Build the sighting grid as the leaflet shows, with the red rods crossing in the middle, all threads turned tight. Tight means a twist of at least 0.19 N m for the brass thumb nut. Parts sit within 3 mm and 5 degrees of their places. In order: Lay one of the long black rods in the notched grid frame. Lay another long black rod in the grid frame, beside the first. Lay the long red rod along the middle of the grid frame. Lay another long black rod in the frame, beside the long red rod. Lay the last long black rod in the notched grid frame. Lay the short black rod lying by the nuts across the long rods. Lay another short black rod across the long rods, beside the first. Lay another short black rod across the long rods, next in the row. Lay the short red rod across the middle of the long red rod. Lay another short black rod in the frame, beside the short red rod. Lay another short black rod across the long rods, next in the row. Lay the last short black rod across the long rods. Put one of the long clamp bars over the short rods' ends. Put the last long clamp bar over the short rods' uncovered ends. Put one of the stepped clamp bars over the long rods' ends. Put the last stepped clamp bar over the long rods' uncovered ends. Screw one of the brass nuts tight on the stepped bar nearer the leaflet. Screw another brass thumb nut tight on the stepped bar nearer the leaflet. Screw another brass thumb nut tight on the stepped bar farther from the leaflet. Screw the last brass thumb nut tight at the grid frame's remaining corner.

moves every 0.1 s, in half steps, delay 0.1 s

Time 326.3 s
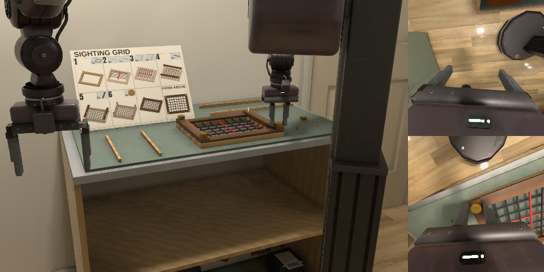C519 R561606581500600500400500490032e584468605 L429581430500600500598500521110e471477380

R502500499500404500500
R502500499500394500500
R502500499500392500500
R502498499500392500500
R502498499500392500500
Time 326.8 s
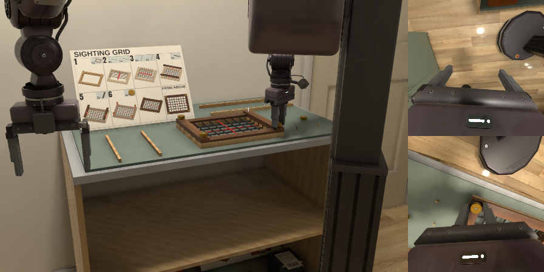C519 R561606581500600500441500419032e582467606 L429581430500600500598500521110e471477380

R501500497500392500500
R501500497500392500500e498504501
R502500499500392500500
R502498499500392500500
R502498499500392500500
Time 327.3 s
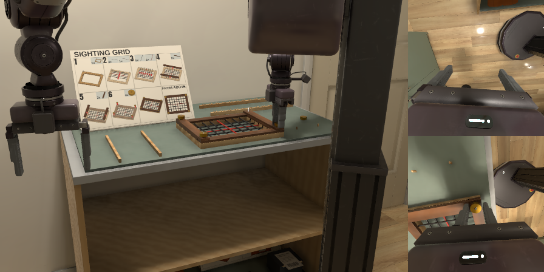C519 R561606581500600500538500407032e581467606 L429581430500600500598500521110e471477380

R502498499500392500500
R502500499500392500500
R502500499500392500500
R502500499500392500500
R502498499501392502500
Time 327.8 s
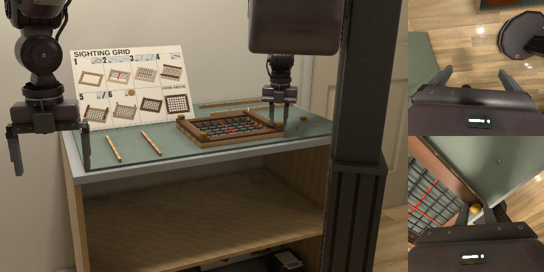C519 R561606581501600500599499484032e578467607 L429581430500600500598500521110e471477380

R502498499501392502500
R502500499500418500468
R502500499500460500500
hold
hold
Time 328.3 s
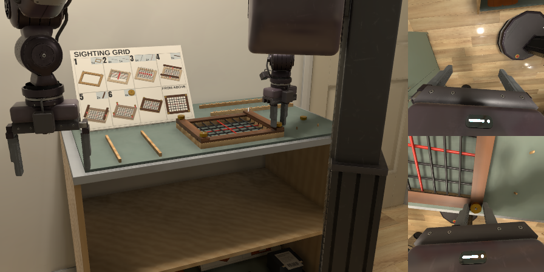C519 R561606581500600500581500558032e576467607 L429581430500600500598500521110e471477380

hold
hold
R502498499500526500500
R502498499500572500500
R502498499500604500500e514504496
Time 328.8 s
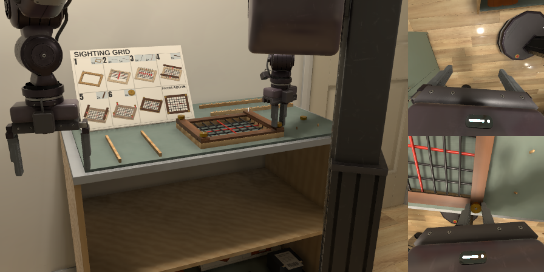C519 R561606581500600500585500552024e577467607 L429581430500600500598500521110e471477380

R502498499500614500500
R502498499500614500500
R502498499500614500500
R502498499500616500500
R502498499500616500500
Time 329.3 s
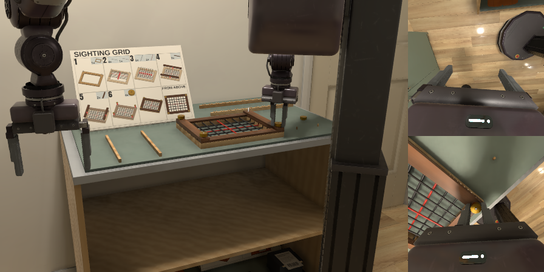C519 R561606581500600500589500453024e579467607 L429580430500600500598500521110e471477380

R502498499500614500500
R502498499500614500500
R502498499500616500500
R502498499500616500500
R502498499500614500500
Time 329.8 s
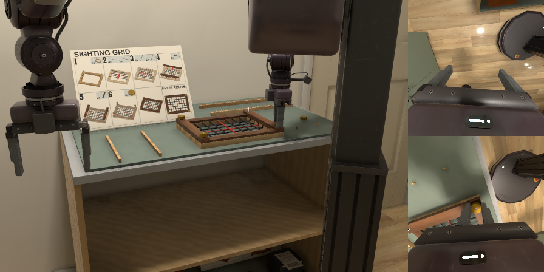C519 R561607581500600500500500400024e581467606 L429581430500600500598500521110e471477380

R502498499500614500500
R502498499500616500500
R502498499501618502500e515502495
R501498497501592502500
R501498497500546500500
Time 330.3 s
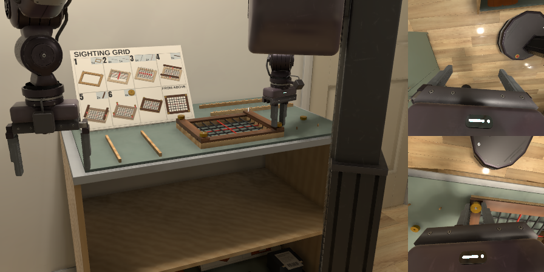C519 R561606581500600500412500452026e583468605 L429581430500600500598500521110e471477380

hold
hold
R502500499
hold
R502500499500500500511
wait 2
